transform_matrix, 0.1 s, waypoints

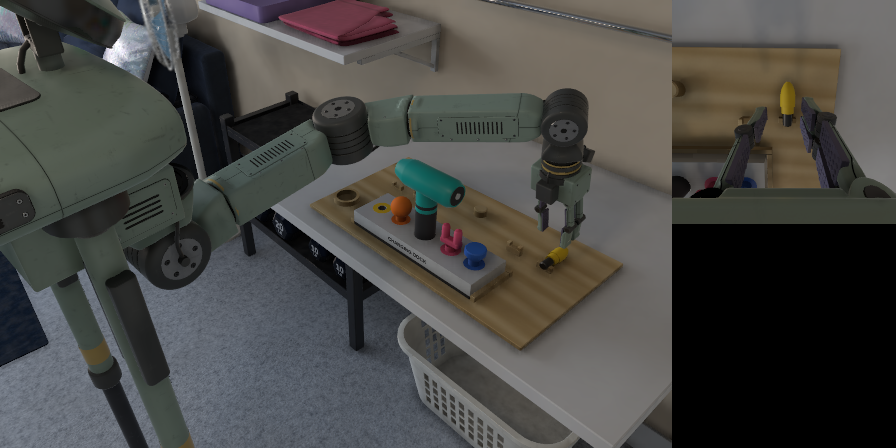R 814 -354 95, 21 -2 -98, -9 -100 0, 43. Base. Camera -52 -693 738, 55 60 -59, 71 -70 -5
matrix: 0.974 -0.092 0.207 0.814 -0.089 -0.996 -0.020 -0.354 0.208 0.000 -0.978 0.095; gripper: 0.043
base: 0.000 0.000 0.000

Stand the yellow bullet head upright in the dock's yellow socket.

matrix: 0.994 -0.094 0.062 0.831 -0.094 -0.996 -0.004 -0.363 0.062 -0.002 -0.998 0.085
base: 0.001 0.000 0.001
